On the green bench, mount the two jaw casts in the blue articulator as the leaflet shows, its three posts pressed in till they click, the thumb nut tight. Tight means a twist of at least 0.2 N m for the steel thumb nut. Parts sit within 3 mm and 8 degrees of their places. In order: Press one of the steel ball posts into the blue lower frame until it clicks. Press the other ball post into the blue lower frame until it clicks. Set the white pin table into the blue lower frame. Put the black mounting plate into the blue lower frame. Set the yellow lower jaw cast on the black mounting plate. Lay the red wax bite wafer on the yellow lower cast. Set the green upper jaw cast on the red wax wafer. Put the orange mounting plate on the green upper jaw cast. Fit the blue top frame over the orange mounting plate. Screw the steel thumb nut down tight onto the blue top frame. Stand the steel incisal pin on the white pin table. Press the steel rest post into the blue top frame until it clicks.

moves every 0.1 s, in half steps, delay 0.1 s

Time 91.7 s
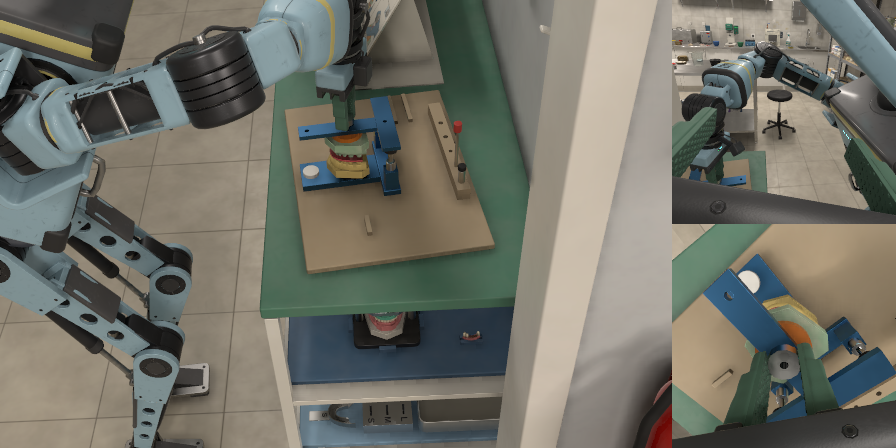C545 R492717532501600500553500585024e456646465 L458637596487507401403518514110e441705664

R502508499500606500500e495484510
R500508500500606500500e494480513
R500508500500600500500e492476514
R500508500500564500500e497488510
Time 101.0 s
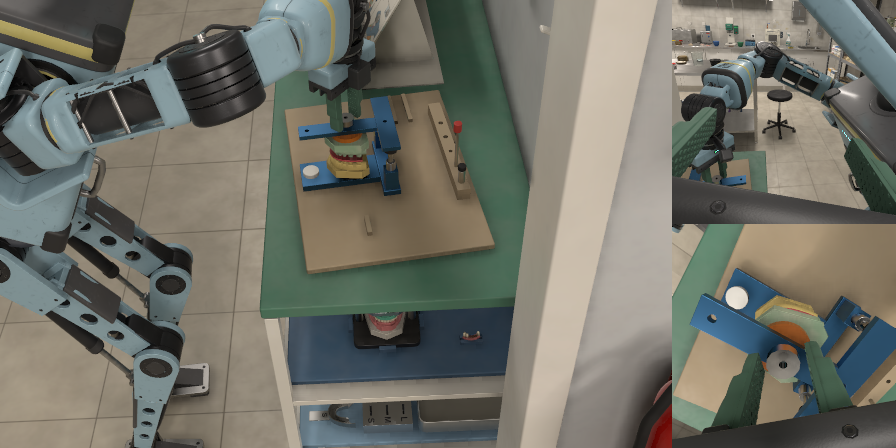C545 R493717532501600500541500591036e456648464 L458637596487507401403518514110e441705664

R500500500500394500500
R500502500501396502500e505522490
R499500498501396502500
R500500500500394500500e502512495
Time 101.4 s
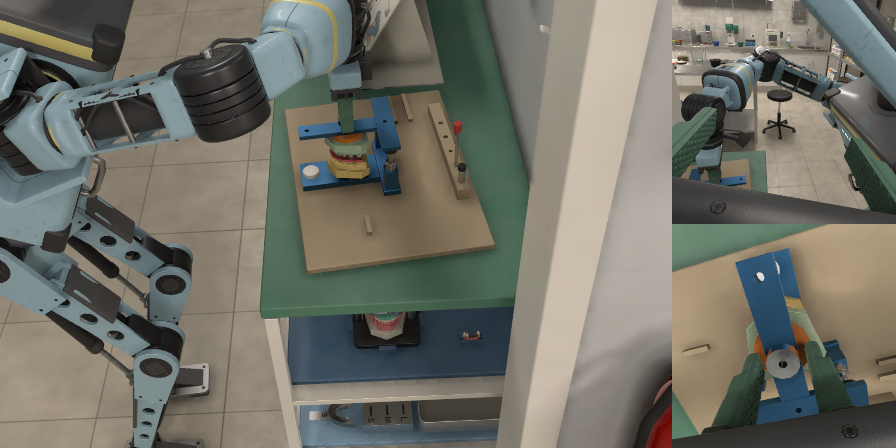C545 R492717532500600500464500593036e457652463 L458637596487507401403518514110e441705664

R500500500500394500500
R500500500500394500500
R500502500501396502500e503514497
R500500500500396500500
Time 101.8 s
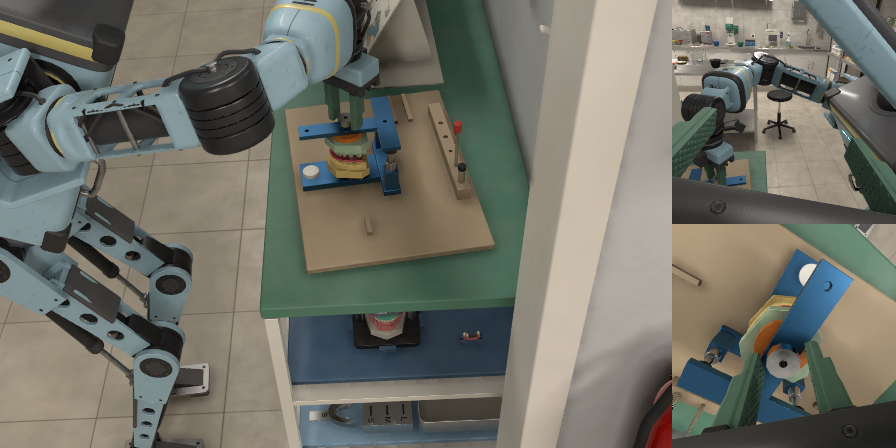C545 R492717531500600500409500541036e458656462 L458638596487507401403518515110e441705664

R500500500500394500500
R500500500500394500500e503514497
R500500500500396500500
R500500500500396500500
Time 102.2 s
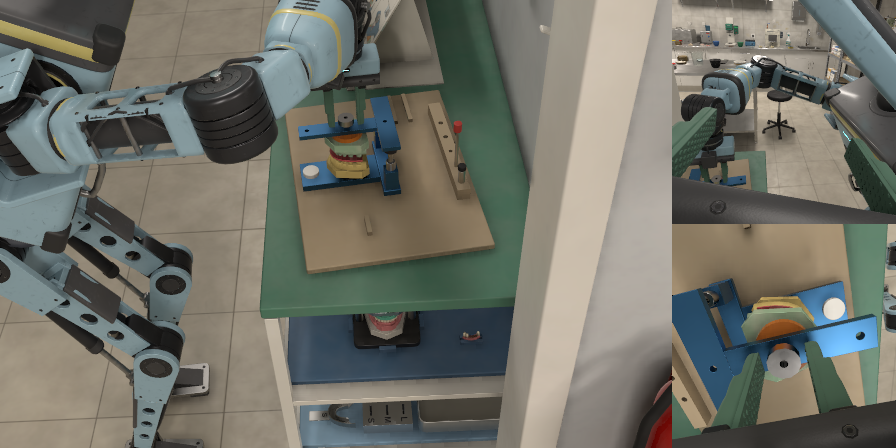C545 R492716532500600499404500473036e459659461 L458637596487507401403518514110e441705664

R498502501501396502500e501510497
R500500500501396502500
R500500500500396500500
R500502500500394500500e500510496
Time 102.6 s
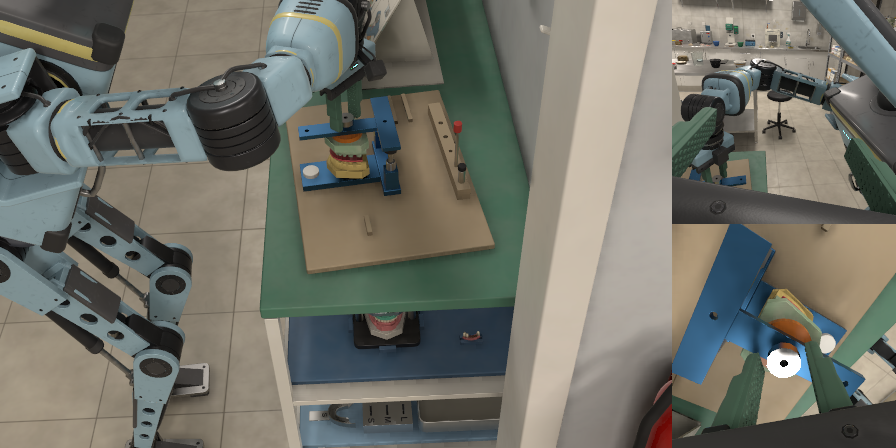C545 R492717532500600499460499409036e459662461 L458637596487507401403518514110e441705664

R500500500501396502500
R500498500500402500500
R500500500500438500500
hold
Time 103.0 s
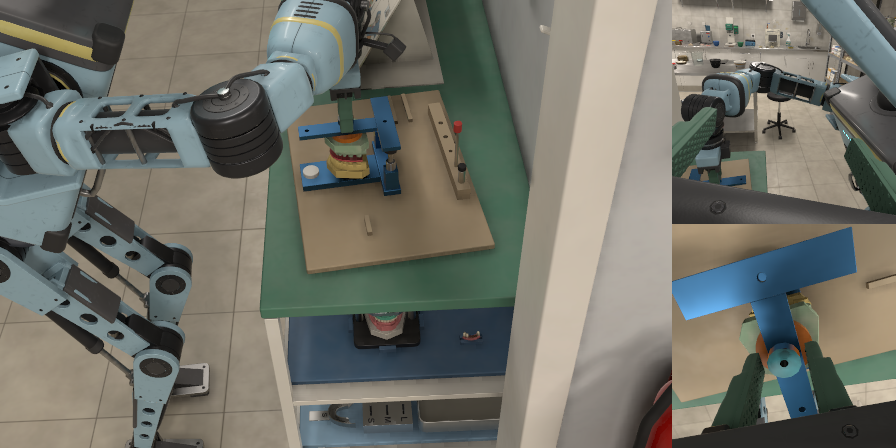C545 R492716531500600499515499401036e460664461 L458637596487507401403518515110e441705664

R500502500500498500500
hold
hold
hold
R501500497500502500500
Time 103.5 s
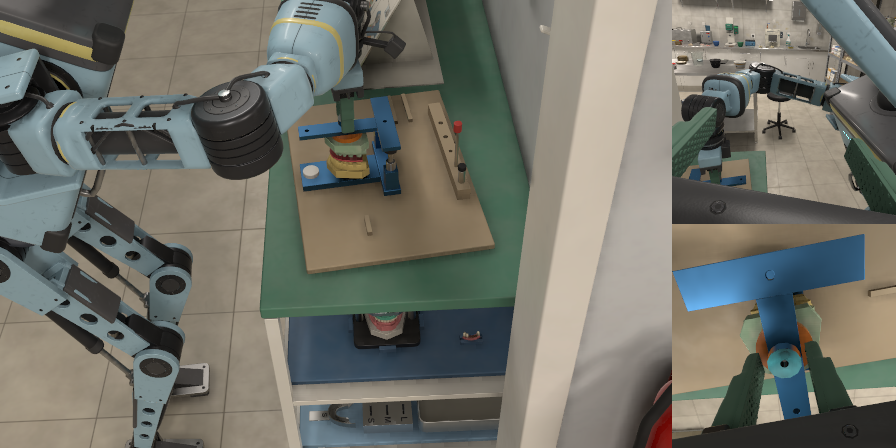C545 R492717532500600499515499401036e460664461 L458637596487507401403518515110e441705664

R501500497500504500464
hold
hold
hold
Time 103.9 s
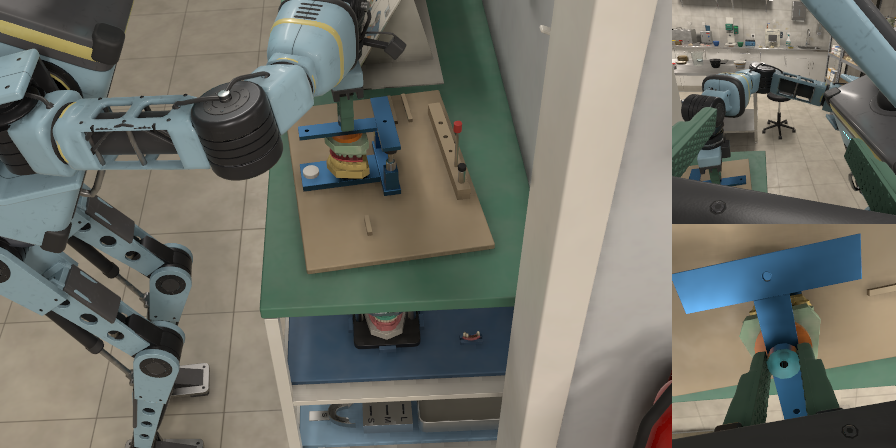C545 R492717531500600499513499401024e460664461 L458637596487507401403518515110e441705664

hold
R500504500
R500508500500508500500
R500510500500544500500e500496500
R500510500500582500500e497492497
R500510500500602500500e497490497
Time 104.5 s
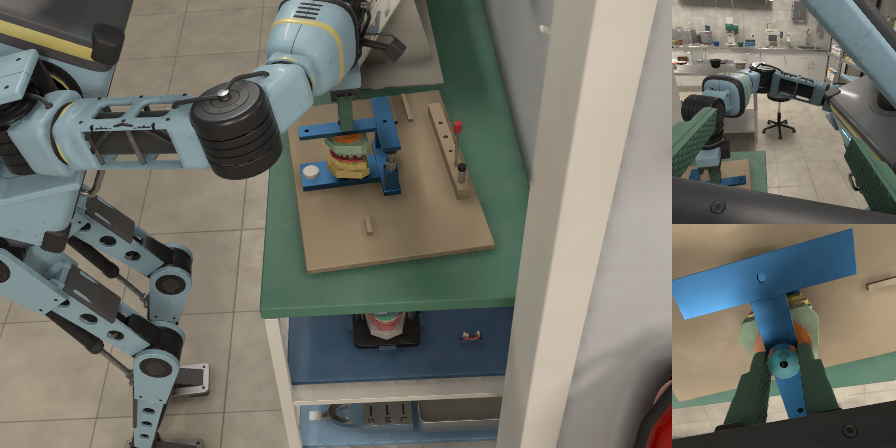C545 R492717531500600499492499400024e460663461 L458638596487507401403518515110e441706664

R500510500500606500500e498490501
R500510500500606500500e500494500
R500510500500604500500e498494501
R500510500500606500500e498492501
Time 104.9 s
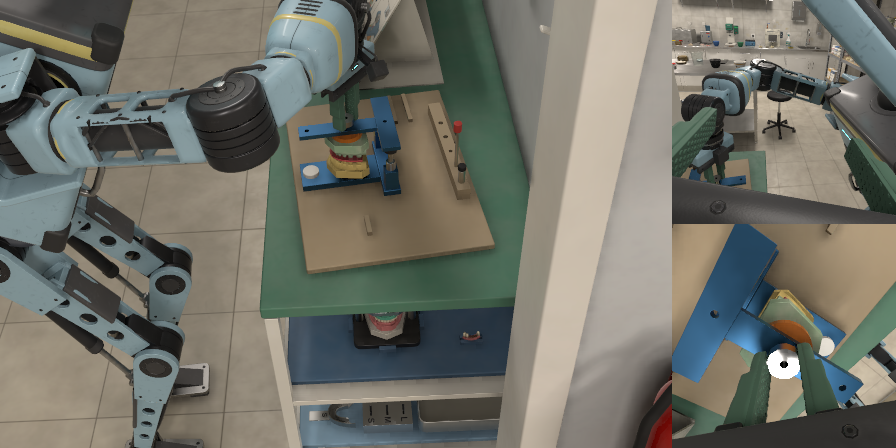C545 R492717531500600500418500442024e459660461 L458638596487507401403518514110e441705664

R500508500498606501500e500492504
R500508500498606501500e500492504
R500508500500606500500e498492501
R500508500500606500500e496486500
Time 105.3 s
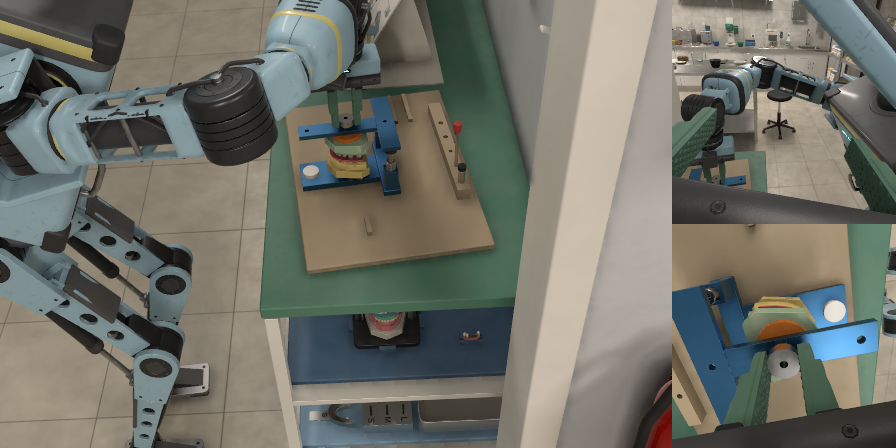C545 R493717531500600500401500517024e458658461 L458637596487507401403518515110e441705664

R500508500498604501500e498486505
R500508500498604501500e498486507
R498508501500606500500e498486505
R498508501500606500500e497488503
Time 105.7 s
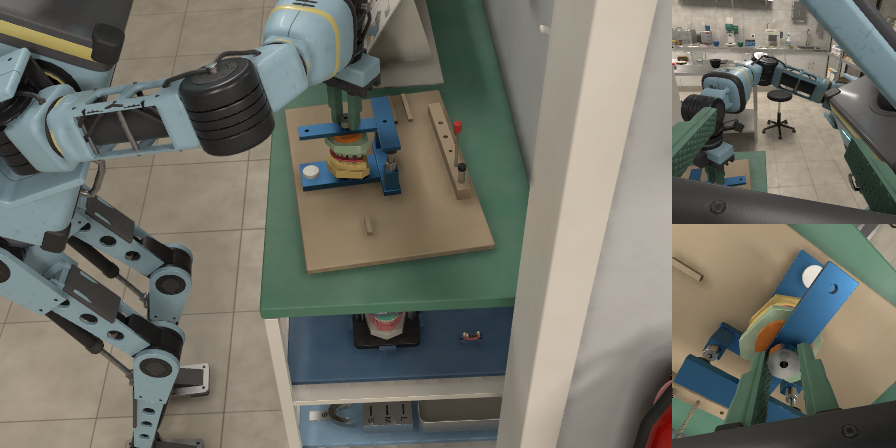C545 R493717531500600500434500575024e458654462 L458637596487507401403518515110e441705664

R498508501498606501500e498488505
R500508500498606501500e499488509
R500508500500606500500e495484504
R498508501500606500500e496484506
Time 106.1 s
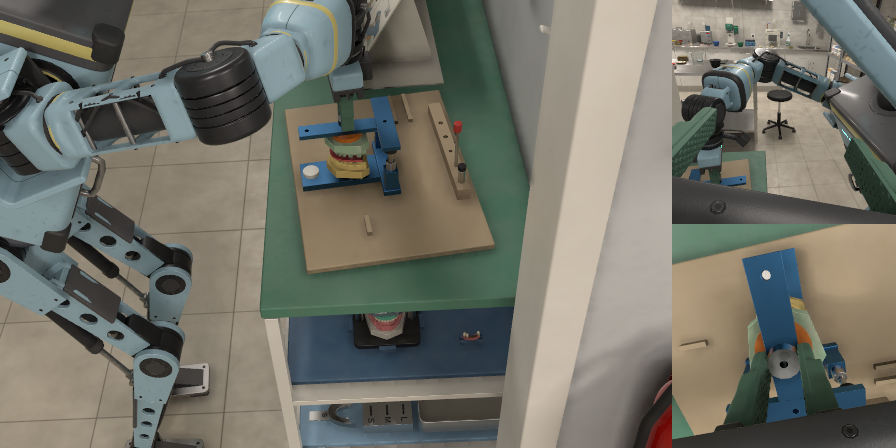C545 R493717531501600500506500600024e457651463 L458637596487507401403518515110e441705664

R498508501500606500500e496484508
R498508501500606500500e495480510
R498508501498606501500e495482510
R500508500498604501500e496484512
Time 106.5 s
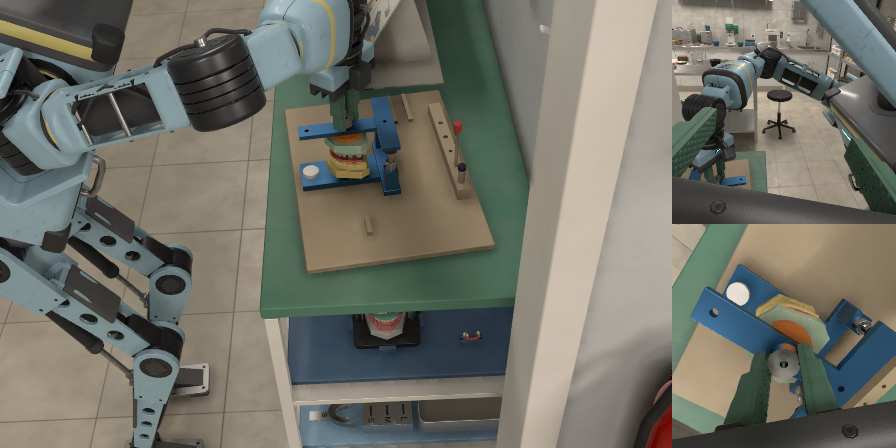C545 R493717531501600499581500559024e456646465 L458637596487507401403518515110e441705664

R500508500500598500500e495484510
R500508500500562500500e496488508
R500508500500524500500
hold
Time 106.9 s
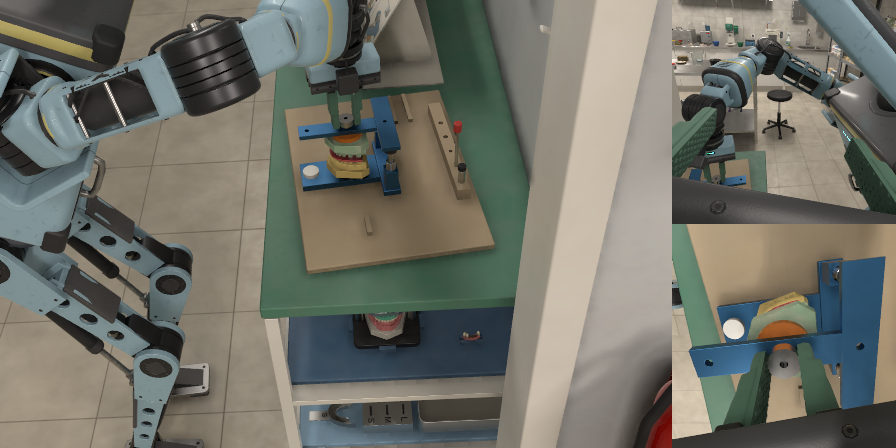C545 R493717531501600499599499517024e455643466 L458637596487507401403518515110e441705664

hold
R500504500
R500500500500500500512
hold
hold
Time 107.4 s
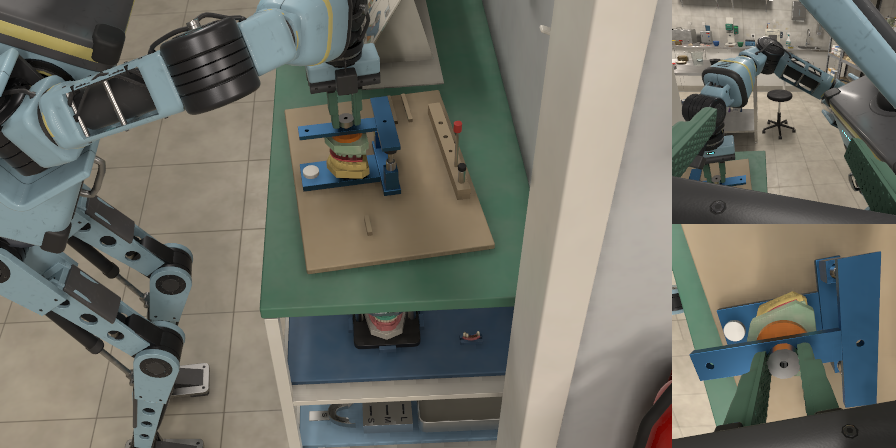C545 R493717531501600500599499516033e454643466 L458637596487507401403518514110e441705664

hold
R500500500500492500500
R500500500500456500500
R500500500500418500500
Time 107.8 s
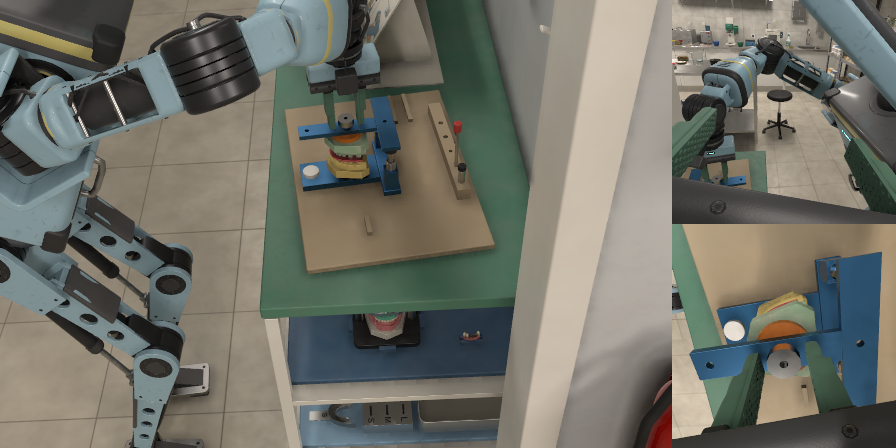C545 R493717531501600500596499529036e455644465 L458637596487507401403518514110e441705664

R500500500501400502500e508522493
R500500500501396502500
R500502500500396500500e505520492
R500502500500396500500
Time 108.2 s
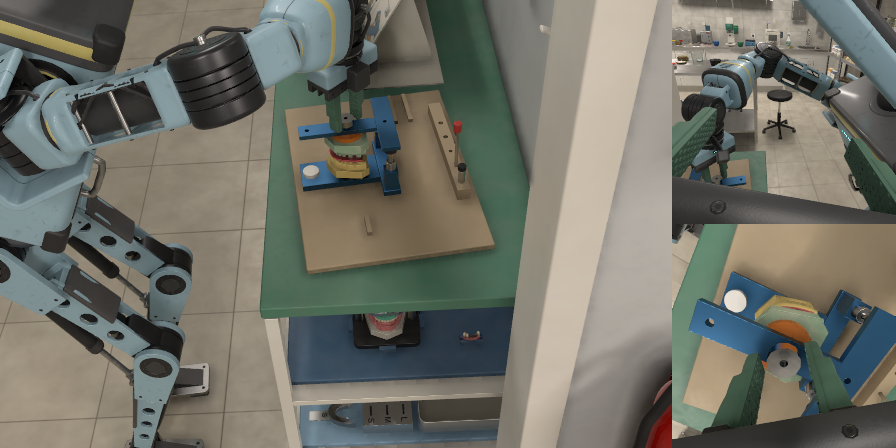C545 R492717531500600500557500582036e456649463 L458637596487507401403518514110e441705664

R501500502500396500500e505516496
R500500500500396500500
R498500501500396500500e505516496
R500502500501394502500
